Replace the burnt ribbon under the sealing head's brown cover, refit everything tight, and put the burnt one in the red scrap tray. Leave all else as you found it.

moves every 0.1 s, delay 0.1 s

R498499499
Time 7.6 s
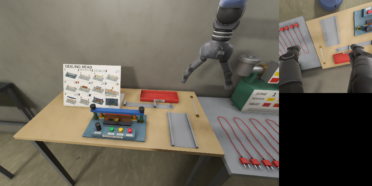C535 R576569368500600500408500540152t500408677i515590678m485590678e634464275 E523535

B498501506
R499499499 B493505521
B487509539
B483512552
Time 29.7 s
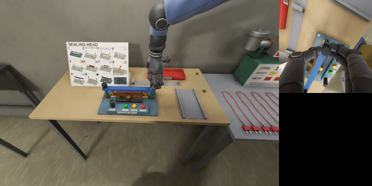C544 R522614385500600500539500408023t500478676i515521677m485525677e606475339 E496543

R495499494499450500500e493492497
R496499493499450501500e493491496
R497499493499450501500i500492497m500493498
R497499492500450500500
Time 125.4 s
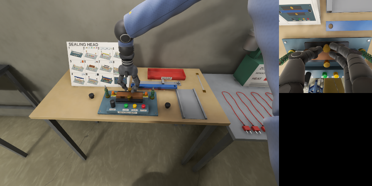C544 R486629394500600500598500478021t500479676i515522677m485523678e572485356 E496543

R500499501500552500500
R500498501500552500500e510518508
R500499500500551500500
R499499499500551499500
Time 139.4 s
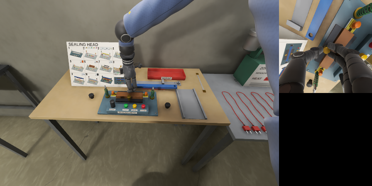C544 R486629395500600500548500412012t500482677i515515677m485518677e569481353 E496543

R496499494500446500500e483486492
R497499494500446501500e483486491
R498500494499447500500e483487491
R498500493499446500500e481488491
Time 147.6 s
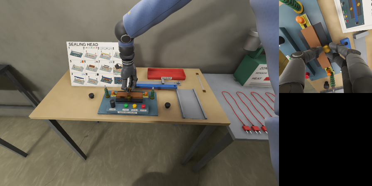C544 R486629393500600500543500590011t500482676i515520678m485511676e567479352 E496543

R499499498500485500500
R498499498500492501500
R498497498i500488496m500496499
R498496498
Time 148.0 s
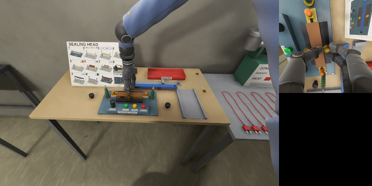C544 R486629393500600500524500597011t500482676i515520678m485511676e565476351 E496543

R498494498
R497492498
R498492498
hold
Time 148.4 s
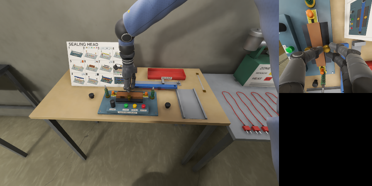C544 R486627393500600500524500597011t500482676i515520678m485512677e566475350 E496543

hold
hold
hold
R499492499500507500500
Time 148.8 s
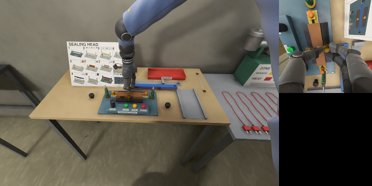C544 R486627393500600500524500597011t500482676i515520678m485512677e566475350 E496543

R502485499500515499500
R511477498500525499500
R522473497500534500500e541508500
R532475497500540500500e553513501
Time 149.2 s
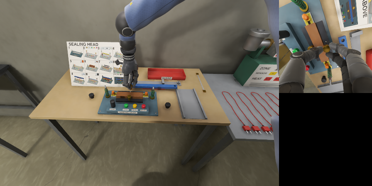C544 R490620393500600500549500587011t500482676i515520678m485512677e571474349 E496543

R540482497500544500500e551512498
R541486496500546499500e545507494
R541487495499546499500e543507491
R540487495499546499500e542507490
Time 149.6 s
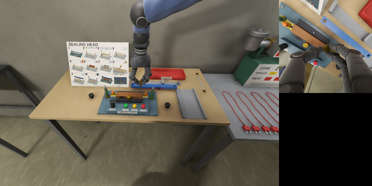C544 R506613391500600500592500540011t500482676i515520678m485512677e592477347 E496543

R541488496500546499500e544507488
R542490496500546499500e542509488
R543494496500546499500e541511487
R543501496500546499500e540514488
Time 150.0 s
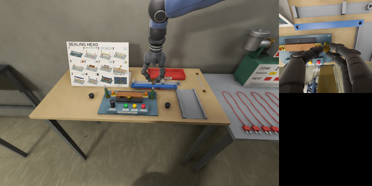C544 R524609390499600500597501474011t500482676i515520678m485512677e611480341 E496543

R540508496500546500500e538518490
R535518496499546500500t500510496i500487495m500497499e532524496
R529527497499546499500e527528501
R521536498500545499500e519531507
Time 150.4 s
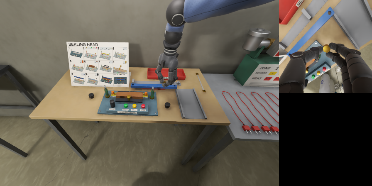C544 R540614389499600500559500419011t500482676i515520678m485512677e627487337 E496543

R513539498500542499500e513531510
R506537498500535499500e508529511
R502531498500528499500e504525510
R500521498501518500500e502518507
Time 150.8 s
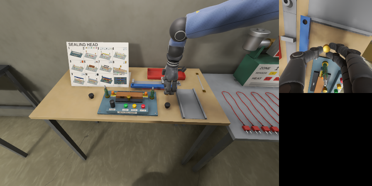C544 R545631388500600499507499400011t500482676i515520678m485512677e632499340 E496543

R499512499501509500500
R499504499
hold
hold
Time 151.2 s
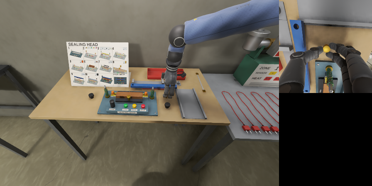C544 R546636388500600500494500400011t500482676i515519678m485512677e632504342 E496543

hold
R499499499
R499500499
R499498499
hold
